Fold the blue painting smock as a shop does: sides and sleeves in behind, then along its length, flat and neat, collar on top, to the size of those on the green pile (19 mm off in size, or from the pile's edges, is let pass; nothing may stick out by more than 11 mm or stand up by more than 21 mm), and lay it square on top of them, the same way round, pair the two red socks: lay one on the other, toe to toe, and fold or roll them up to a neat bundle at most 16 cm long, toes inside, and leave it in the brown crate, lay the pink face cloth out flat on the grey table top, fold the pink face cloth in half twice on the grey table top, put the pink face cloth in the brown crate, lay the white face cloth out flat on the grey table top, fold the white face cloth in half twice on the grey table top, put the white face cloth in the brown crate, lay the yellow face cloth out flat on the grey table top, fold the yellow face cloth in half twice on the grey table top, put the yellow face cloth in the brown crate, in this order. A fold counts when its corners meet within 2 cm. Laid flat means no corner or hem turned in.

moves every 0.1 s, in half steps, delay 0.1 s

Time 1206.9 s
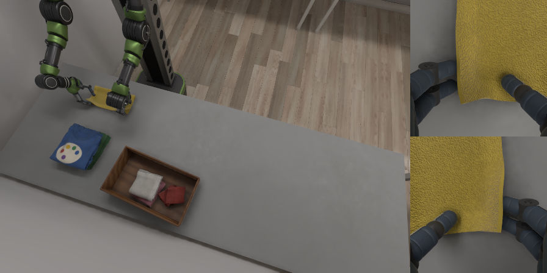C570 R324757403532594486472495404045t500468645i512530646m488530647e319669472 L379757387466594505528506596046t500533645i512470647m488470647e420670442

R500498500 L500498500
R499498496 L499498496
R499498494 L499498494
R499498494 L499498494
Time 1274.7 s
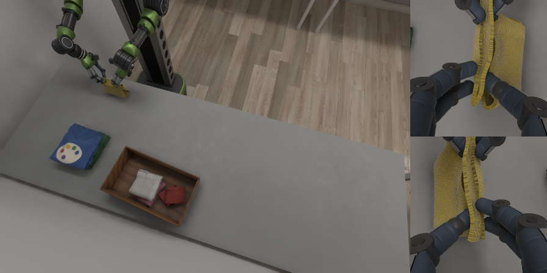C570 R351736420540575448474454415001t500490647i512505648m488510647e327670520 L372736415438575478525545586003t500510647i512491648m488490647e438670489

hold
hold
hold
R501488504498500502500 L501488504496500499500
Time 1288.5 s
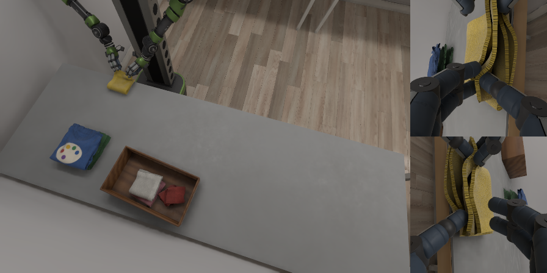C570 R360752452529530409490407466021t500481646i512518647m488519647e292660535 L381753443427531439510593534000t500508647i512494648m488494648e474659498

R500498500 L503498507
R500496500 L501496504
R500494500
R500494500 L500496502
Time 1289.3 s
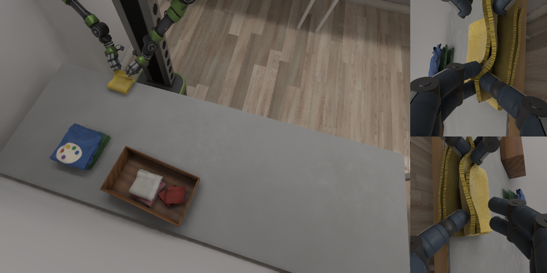C570 R361750452529530409490407466021t500481646i512518647m488519647e291660535 L381752444427531439510593534000t500508647i512494648m488494648e476658497

R500494500 L500494500
R500494500
R500494500 L500496500
L500496500
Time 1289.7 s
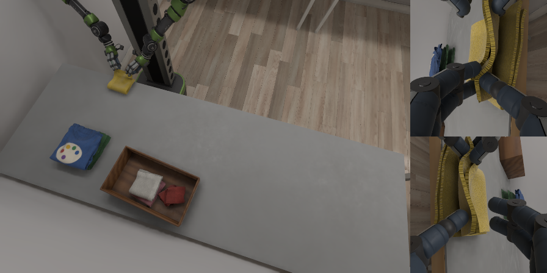C570 R361749452529530409490407466021t500481646i512518647m488519647e291660536 L381751444427531439510593534000t500508647i512494648m488494648e477658497

hold
hold
hold
R498502498t500505500i500495500m500495500
R499504496502500498500
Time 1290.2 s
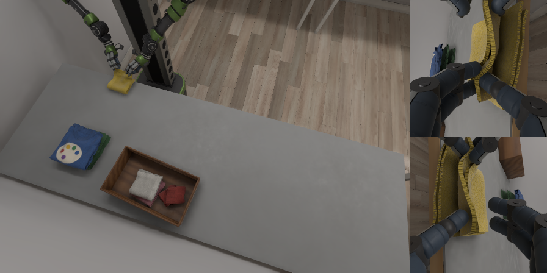C570 R361749452529530409490407466021t500481646i512518647m488519647e290659536 L381750444427531439510593534000t500508647i512494648m488494648e477658497

R499506496t500505500i500495500m500495500
R501506496504500499500t500505500i500495500m500495500
R500506498504500499500t500505500i500495500m500495500
R498506498t500505500i500495500m500495500
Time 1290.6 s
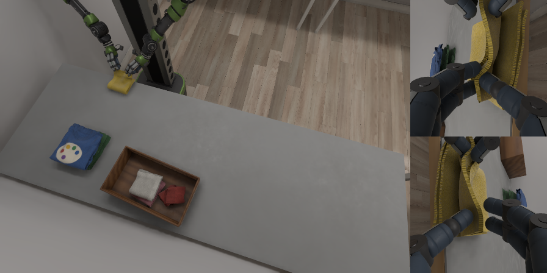C570 R360750451529531410489407465010t500486646i512513647m488513647e292660538 L381750444427531439510593534000t500508647i512494648m488494648e477658497

R498506498502500498500t500506500i500495500m500495500
Rt500506500i500495500m500494500
R500504498502500500500t500506500i500495500m500494500
R500504498t500507499i500494499m500493499
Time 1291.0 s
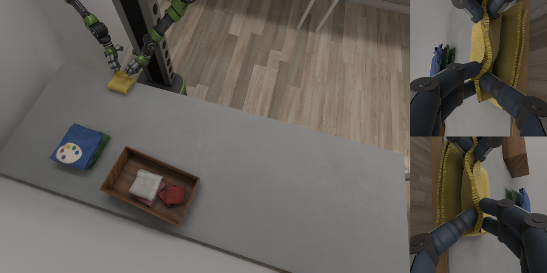C570 R360751451529532410488408463001t500491646i512509647m488509647e294660539 L381750444427531439510593534000t500508647i512494648m488494648e477658497

R498504498502500500500t500503499i500492499m500492499
Rm500494498
R500502498t500510496i500493497m500492497
R500504498t500515493i500491495m500490495
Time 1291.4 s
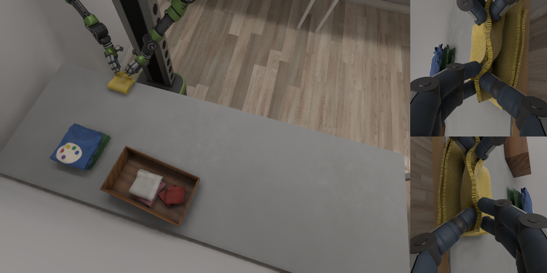C570 R360751450529533410489408462000t500490648i512507649m488507649e295660539 L381750444427531439510593534000t500508647i512494648m488494648e477658497

R500504498502500498500t500518492i500489494m500487494
Rm500487494
hold
R500500500
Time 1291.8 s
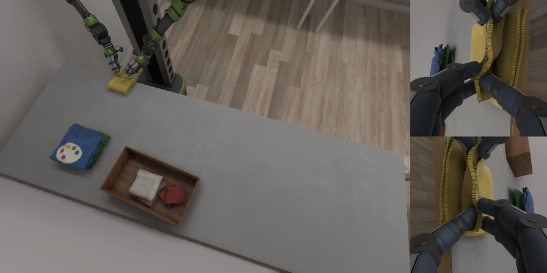C570 R360752450529534411488409461000t500492647i512506647m488507648e296660540 L381750444427531439510593534000t500508647i512494648m488494648e477658497

hold
hold
R500498498 L500500500502500500500
R500496498502500500500 L500498498504500499500
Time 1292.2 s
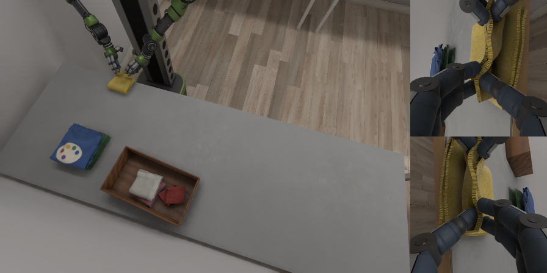C570 R360752450529534411488409461000t500492647i512506647m488507648e297660540 L381750444427531439510593534000t500508647i512494648m488494648e477658497

R500494498 L500496498506500499500
R498492500504500499500 L498494498507500497500
R498492498 L498494498507500497500
R498492498504500499500 L498496498506500499500
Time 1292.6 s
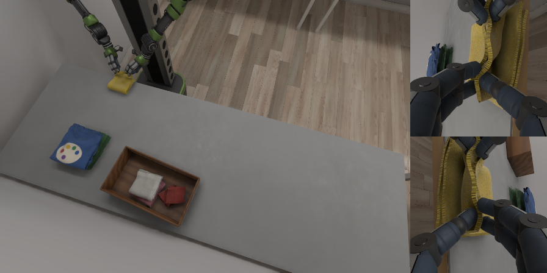C570 R360751450529536411488409460000t500492647i512506647m488507648e297660541 L381750444427534440511592538000t500508647i512494648m488494648e476657501

R500492498 L498496498506500499500
R500494498504500499500 L499496496506500499500
R500494498 L499496496507500497500
R499492496504502499500 L499496496509500497500
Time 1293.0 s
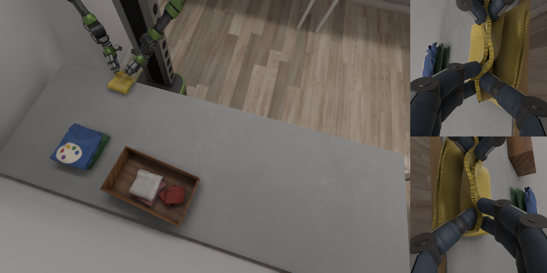C570 R360750449530537412487410458000t500492647i512506647m488507648e298660543 L381749443428536442512590541000t500508647i512494648m488494648e474657505

R495490493508502499500 L499492494511500496500
R496486489513500496500 L498486489513500496500
R496484487515500494500 L496484487515500494500
R496482487517500495500 L494482487517500495500
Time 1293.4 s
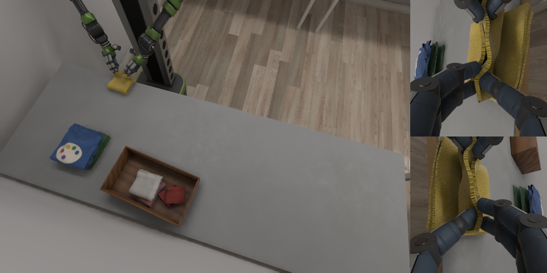C570 R359748448530542414486413453000t500492647i512506647m488507648e301660546 L381748442429542444514587547000t500508647i512494648m488494648e470657509

R496482485517500495500 L494482487519500495500
R496482485517498495500 L494482485519500495500
R496482485517500493500 L494482485517500495500
R497482483517500493500 L495482483517500495500
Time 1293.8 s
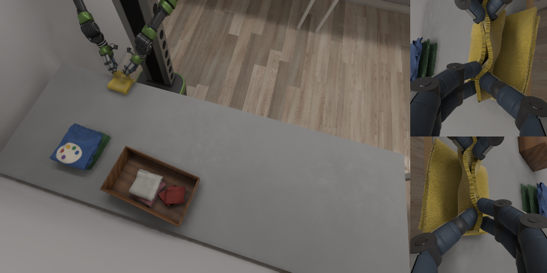C570 R359745446531550419483419444000t500492647i512506647m488507648e309660550 L380745440430550449517580557000t500508647i512494648m488494648e464658514

R496482479517500495500 L496482479517500495500
R492482474517498495500 L492482474517500495500
R491482470517500495500 L491482470517500495500
R489482470517500495500 L491482470517500495500
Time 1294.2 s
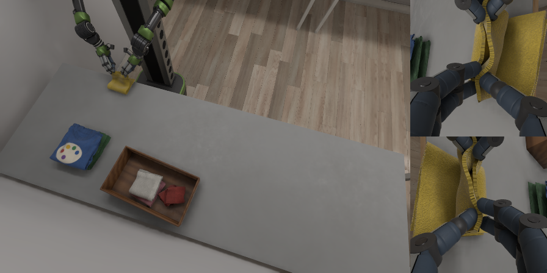C570 R358742442534557425481426435000t500492647i512506647m488507648e316661549 L379742436432558455519573565000t500508647i512494648m488494648e458660514

R491482468517500495500 L491482468517500495500
R491482470517500495500 L491482470517500495500
R491480468517500495500 L491482468517500495500
R491482470517500495500 L491482470517500495500
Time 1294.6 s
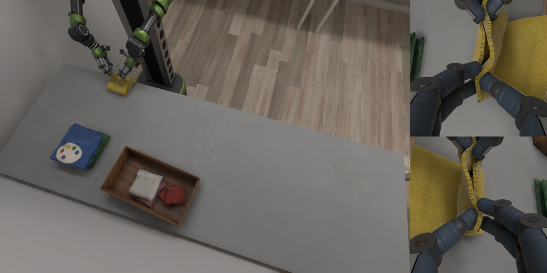C570 R356739437535564432478434428000t500492647i512506647m488507648e322664544 L377739431434564462521565573000t500508647i512494648m488494648e452663510

R491488470517500495500 L489488470517500495500
R491492468515500496500 L489492470515500496500
R491496468515500496500 L489494468515500496500
R491496468515500496500 L491496468515500496500
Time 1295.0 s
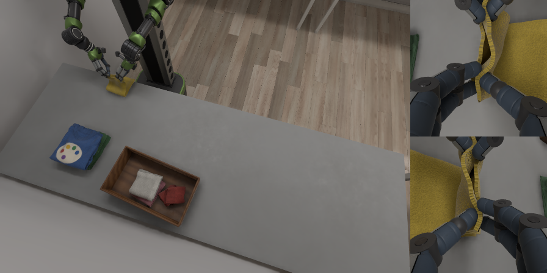C570 R354737431538570439476443421000t500492647i512506647m488507648e326668534 L375737424436570469523556579000t500508647i512495648m488494648e445667502

R489496470513500496500 L491496468513500494500
R489494470513500496500 L491496470513500496500
R491494470513500496500 L491496470513500496500
R491496468513500496500 L491494470513500496500
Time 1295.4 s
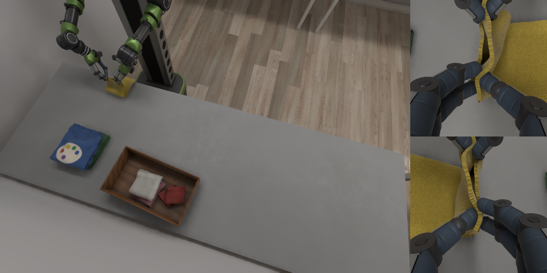C570 R353736426539573444475450417000t500492647i512506647m488507648e327669528 L374736419437573474524550583000t500508647i512495648m488494648e442669496

R491498468513500496500 L491498468513500496500
R490502466511500498500 L489500468511500496500
R490504466511500498500 L490504466511500496500
R489504468509500497500 L490504466509500497500
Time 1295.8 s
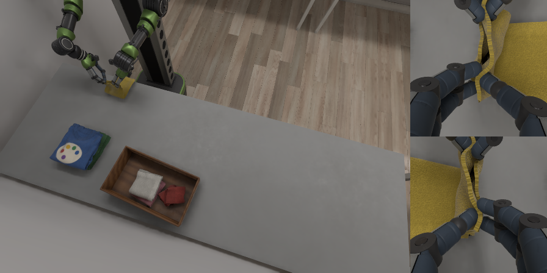C570 R351737420541576450474457414000t500492647i512506647m488507648e327671518 L372736413439577480525543587000t500508647i512495647m488494648e437670488

R489504468509500497500 L490504466509500497500
R489504468509500497500 L489504468509500497500
R490504466509500497500 L489504468509500497500
R491504468509500497500 L491504468509500497500
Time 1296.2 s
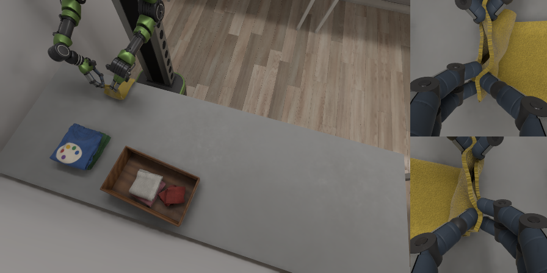C570 R349738414542578454474462411000t500492647i512506647m488507648e327671509 L370737407440579484526537589000t500508647i512495647m488494648e433671479

R494502479506500499500 L494502479
hold
L500500500
hold
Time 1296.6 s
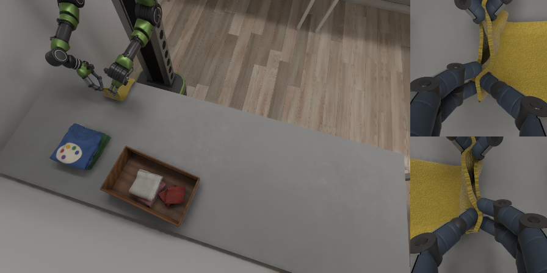C570 R348738410543580457473466410000t500492647i512506647m488507648e326671503 L369738403441580487526534590000t500508647i512495647m488494648e431671473

hold
hold
hold
R497506491504500499500 L497504491504500499500
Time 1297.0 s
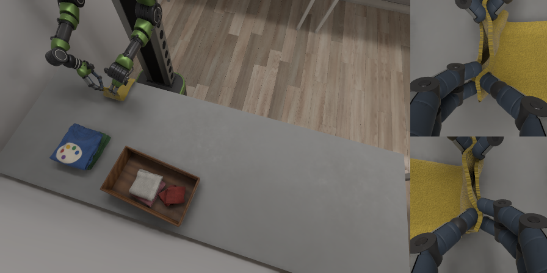C570 R348738410543580457473466410000t500492647i512506647m488507648e326671503 L369738404441580487526534590000t500508647i512495647m488494648e431671473

R495510483507500497500 L494510485507500497500
R494514477509500497500 L494514477509500497500
R492514474509500497500 L492514476509500497500
R492514474509500497500 L492514474511500498500
